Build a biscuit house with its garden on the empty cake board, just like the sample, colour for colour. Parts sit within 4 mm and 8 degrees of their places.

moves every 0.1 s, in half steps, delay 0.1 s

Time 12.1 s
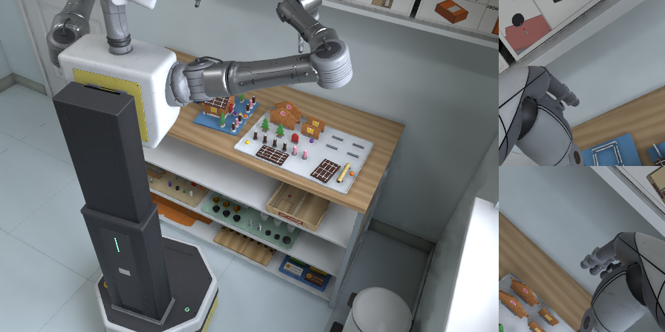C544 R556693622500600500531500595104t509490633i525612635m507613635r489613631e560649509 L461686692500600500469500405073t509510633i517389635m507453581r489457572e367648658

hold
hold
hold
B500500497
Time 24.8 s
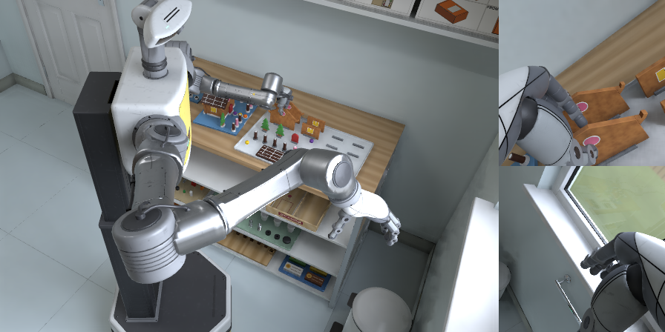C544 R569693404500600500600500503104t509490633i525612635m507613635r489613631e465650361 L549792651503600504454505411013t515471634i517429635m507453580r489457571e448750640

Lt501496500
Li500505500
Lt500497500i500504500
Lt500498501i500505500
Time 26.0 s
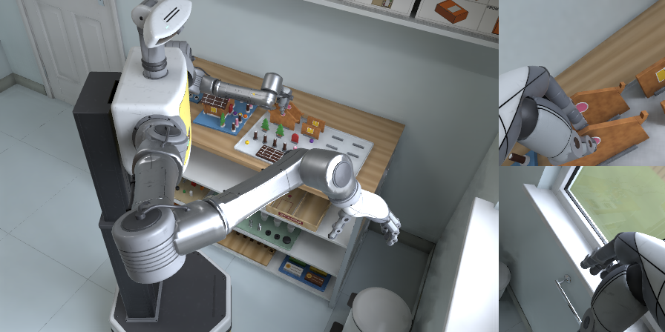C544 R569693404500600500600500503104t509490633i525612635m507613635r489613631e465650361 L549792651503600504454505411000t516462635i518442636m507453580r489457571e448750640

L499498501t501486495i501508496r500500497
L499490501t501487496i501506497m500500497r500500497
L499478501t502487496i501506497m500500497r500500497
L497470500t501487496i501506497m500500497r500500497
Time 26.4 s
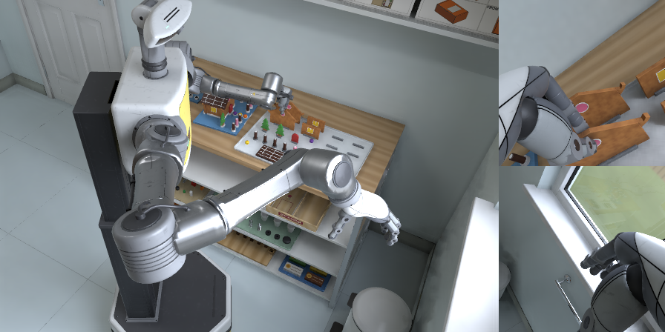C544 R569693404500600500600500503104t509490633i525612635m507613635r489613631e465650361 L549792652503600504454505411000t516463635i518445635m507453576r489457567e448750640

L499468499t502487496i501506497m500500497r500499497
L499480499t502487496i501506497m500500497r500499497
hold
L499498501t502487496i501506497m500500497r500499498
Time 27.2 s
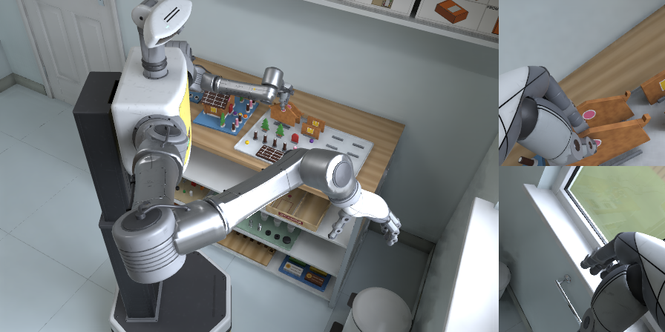C544 R569693404500600500600500503104t509490633i525612635m507613635r489613631e465650361 L549786652503600504454505411000t516463635i518445635m507453569r489455561e449748641

L471474525e475478520
L450460544e455464531
L434452559
L426450567499498501500
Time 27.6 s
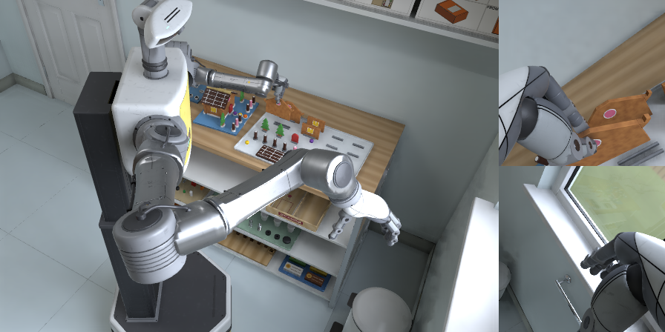C544 R569693404500600500600500503104t509490633i525612635m507613635r489613631e465650361 L542780658503600504454505411000t516463635i518445635m507452568r489454561e443744645

L423452570
L424458571
L424460571
L421466571500498500500e426456506
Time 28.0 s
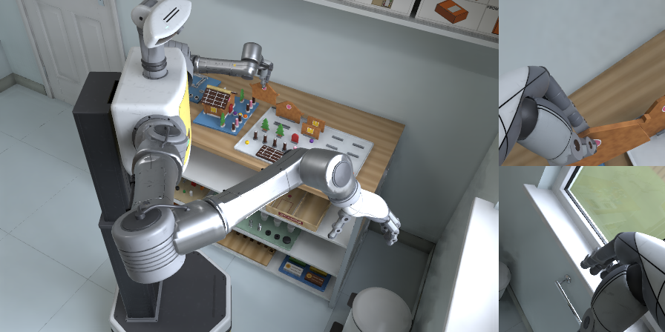C544 R569693404500600500600500503104t509490633i525612635m507613635r489613631e465650361 L526770674502600503454504411000t516463635i518445635m507452568r489454561e426735650

L418476571e428460499
L418486574500498500500
L417494575
L417500575499498501500
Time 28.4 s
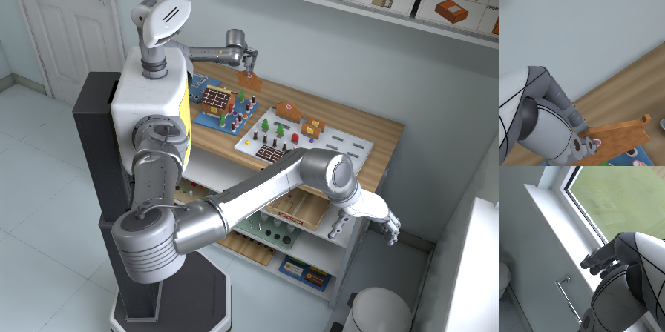C544 R569692404500600500600500503104t509490633i525612635m507613635r489613631e465650361 L508766690502600502455503411000t516463635i518445635m507452568r489454561e410726649

L417502575
L417502575
L416504574501498501500e458474487
L416508574e464474490
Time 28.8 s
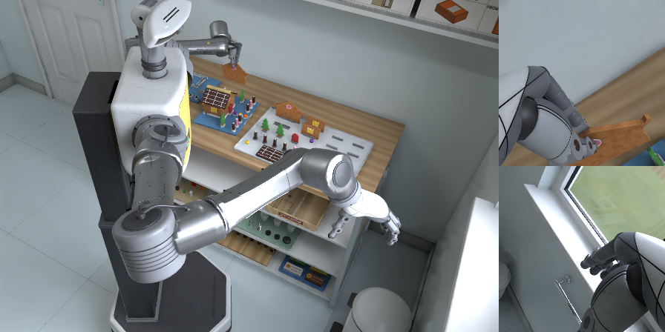C544 R569693404500600500600500503104t509490633i525612635m507613635r489613631e465650361 L490767706502600501456502410000t516463635i518445635m507452568r489454561e398722646

L418514574500498500500
L418520571
L420522572500498500500
L420524572
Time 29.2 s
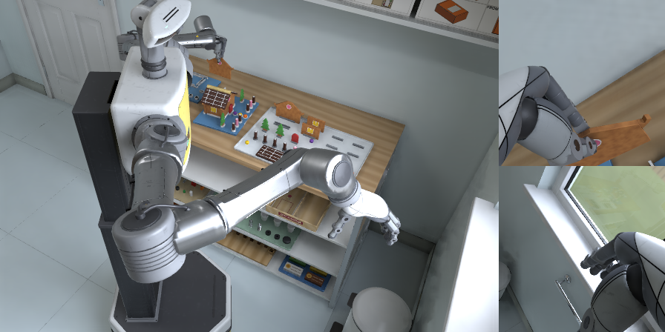C544 R569692404500600500600500503104t509490633i525612635m507613635r489613631e465650361 L473771722501600500457501410000t516463635i518445635m507452568r489454561e392717644

L418524571503498500500t503486495i501505497m500499500
L418524571501498501500
L418524571500498500500
L426526567
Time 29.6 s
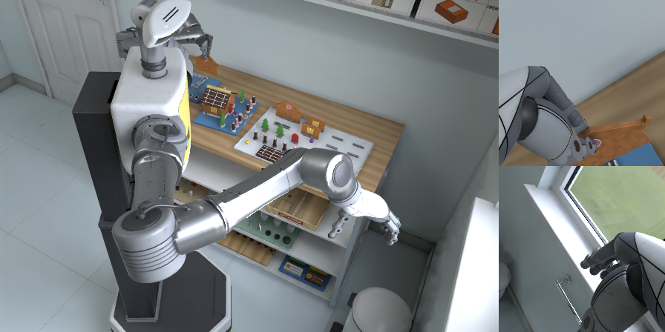C544 R569692404500600500600500503104t509490633i525612635m507613635r489613631e465650361 L455776738501600500458500409000t516463634i518445635m507451568r489454561e391714645

L434530559501498501500
L452528542
L474522522
L488512508
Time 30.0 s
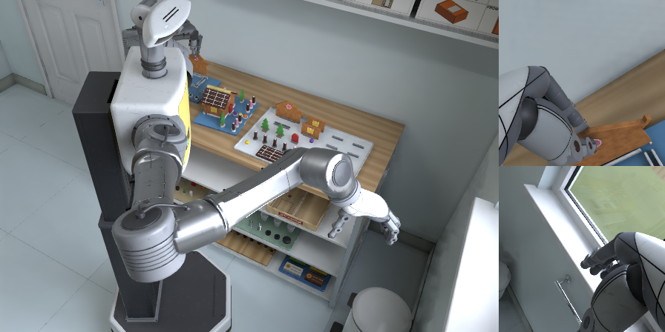C544 R569692404500600500600500503104t509490633i525612635m507613635r489613631e465650361 L443783750501600500458500409000t516463634i518445635m507451568r489454561e396714648

hold
L497500497
hold
hold
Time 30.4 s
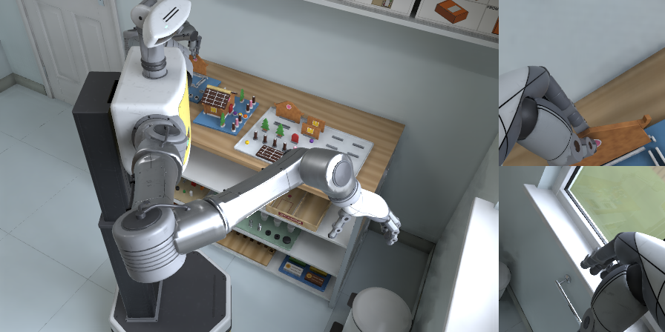C544 R569692404500600500600500503104t509490633i525612635m507613635r489613631e465650361 L442784750501600500459500409000t516463634i518445635m507451568r489454561e397714649

hold
L500506500503498497500
L503514500504498496500
L503516500
L500514500
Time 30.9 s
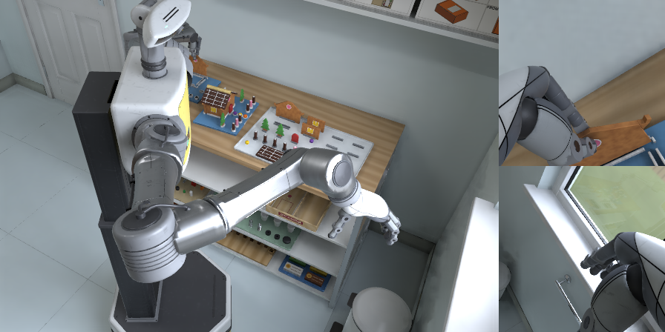C544 R569692404500600500600500503104t509490633i525612635m507613635r489613631e465650361 L443786751502600502459502409000t516463634i518445635m507451568r489454561e398716648

L499512499
L499508499
hold
Lt504486496i501504497
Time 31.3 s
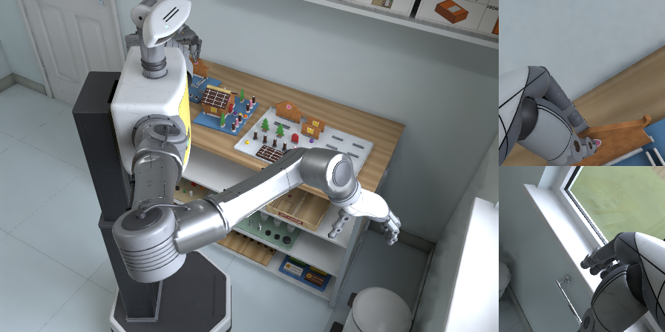C544 R569692404500600500600500503104t509490633i525612635m507613635r489613631e465650361 L443789751503600502459503409000t516463634i518445635m507451568r489454561e399718648

hold
hold
L497502497t502492498i501507498
L497506497t500498500i500504500
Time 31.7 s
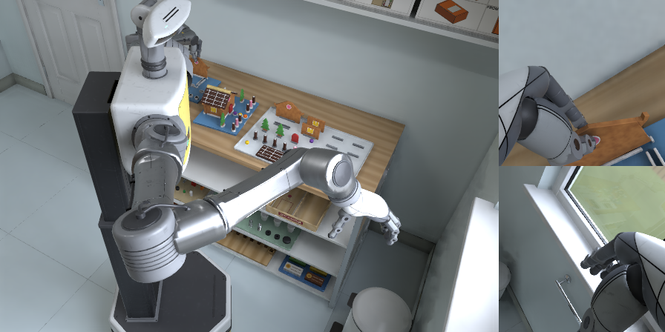C544 R569692404500600500600500503104t509490633i525612635m507613635r489613631e465650361 L443789751503600502459503409000t517459633i518441635m507451568r489454561e399718648

L497506500t500502500i500502500
Lt500502500i500501500
L499498499i500500499
Lt500501500i500499500
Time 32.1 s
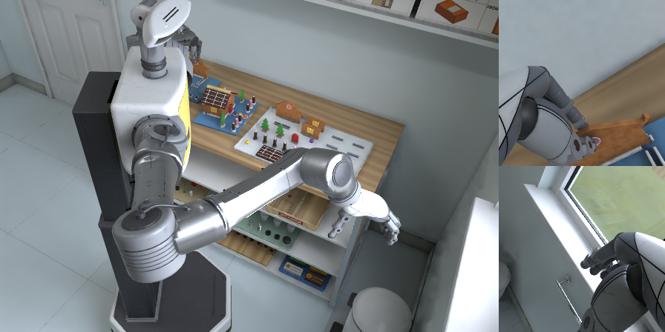C544 R569692404500600500600500503104t509490633i525612635m507613635r489613631e465650361 L443790751503600502459503409000t516462634i517441636m507451568r489454561e400719648

Lt500503500i500497500
Lt499507499i499490499m500501503r500501503
Lt499509500i499488499m500501504r500501506
Lt499508500i499489499m500502508r500501506
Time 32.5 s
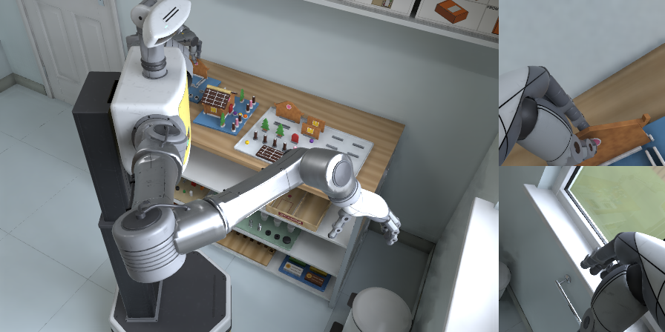C544 R569692404500600500600500503104t509490633i525612635m507613635r489613631e465650361 L443790751503600502459503409005t516466634i517438636m507451569r489454561e400719648

Lt499504500i499494500m500500505r500501506
Lt500501500m500499504r500501505
Lt500499500m500500502
Lm500500502r500501502
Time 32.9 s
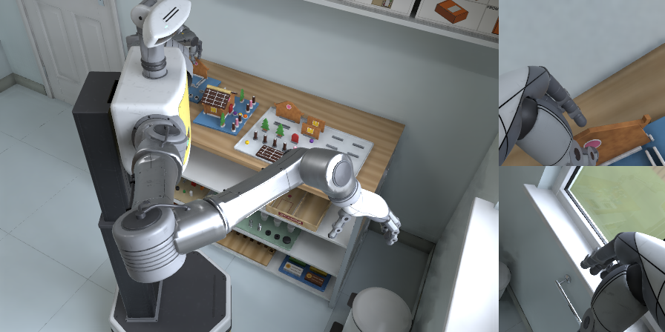C544 R569692404500600500600500503104t509490633i525612635m507613635r489613631e465650361 L443790751503600502459503409017t515473634i516427635m507452576r489456569e400719648

L499486499i500501500m500500502
L499466499m500500502
L503444494
L512428486m499500502
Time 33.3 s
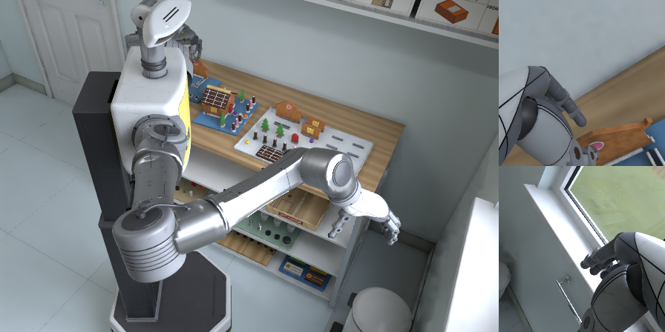C544 R569692404500600500600500503104t509490633i525612635m507613635r489613631e465650361 L443787751502600502459503409016t515472634i516427635m507453578r489457571e398717648

L531434468500500497500e468466495
L557460447m500500501e475488491
L574484433497502497500
L583494428496502496500
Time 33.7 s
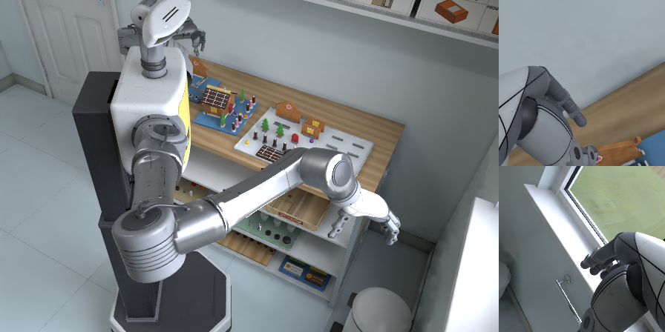C544 R569692404500600500600500503104t509490633i525612635m507613635r489613631e465650361 L450775744503600503460504409016t515472634i516427635m507453580r489457571e392712646

L584498429
L583498428499502496500
L583500425499502496500
L584500426497502494500
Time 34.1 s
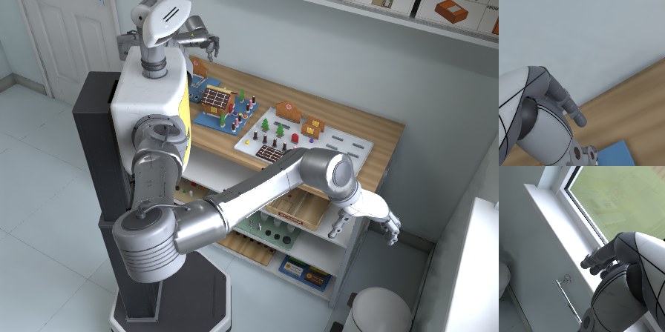C544 R569693404500600500600500503104t509490633i525612635m507613635r489613631e465650361 L468774729505600502459504409016t515472634i516427635m507453580r489457571e392718643

L583500428
L583500428497502497500
L582502426497502497500
L580504428496502496500
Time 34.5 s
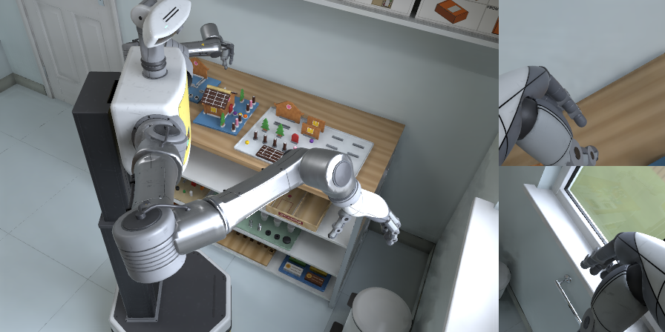C544 R569693404500600500600500503104t509490633i525612635m507613635r489613631e465650361 L487774713508600501458504409016t515472634i516427635m507453580r489457571e397726643

L582504429497502494500
L583504428e547530506
L582506429497502497500
L582506429497502497500
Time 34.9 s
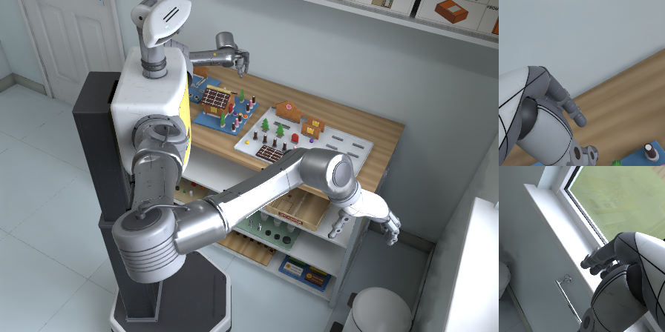C544 R569693404500600500600500503104t509490633i525612635m507613635r489613631e465650361 L506776697511599499458504409016t515472634i516427635m507453580r489457571e406733643

L582504429499502496500
L582506429499502496500
L582506426497502497500
L582504426497502497500
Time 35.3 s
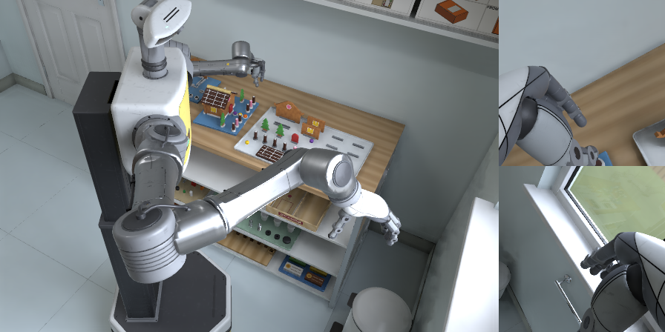C544 R569693404500600500600500503104t509490633i525612635m507613635r489613631e465650361 L524777682513599498457504410016t515472634i516427635m507453580r489457571e419741643

L582506429499502496500e575528493
L582506429499502496500
L582506429497502497500
L582506429497502497500
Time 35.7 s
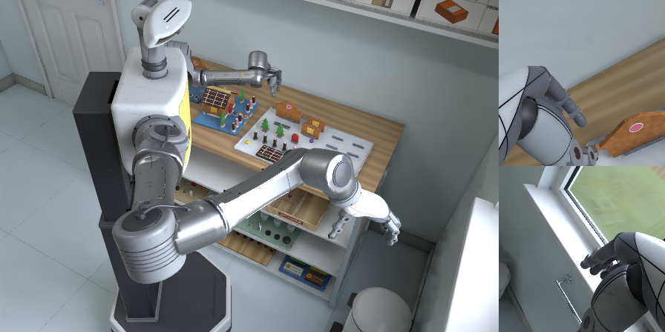C544 R569693404500600500600500503104t509490633i525612635m507613635r489613631e465650361 L543779666515599497456505410016t515472634i516427635m507453580r489457571e436748641

L582508429499502496500
L580512430499500496500
L577522430499500496500e578522466
L576532432499502496500
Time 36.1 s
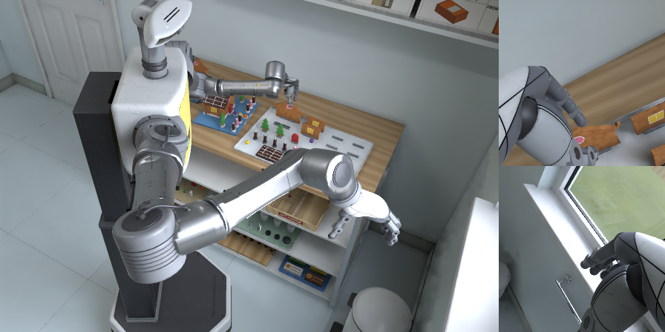C544 R569693404500600500600500503104t509490633i525612635m507613635r489613631e465650361 L561781651518598496456504411015t515472634i516427635m507453580r489457571e454755635

L568538439499502496500
L558542448497502497500
L541540465497502497500
L520530481
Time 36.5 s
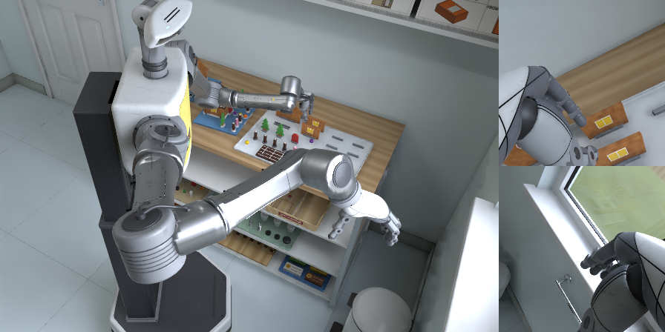C544 R569693404500600500600500503104t509490633i525612635m507613635r489613631e465650361 L577789637519598495455504411015t515472634i516427635m507453580r489457571e468759626

L504516493
L499506499
hold
hold
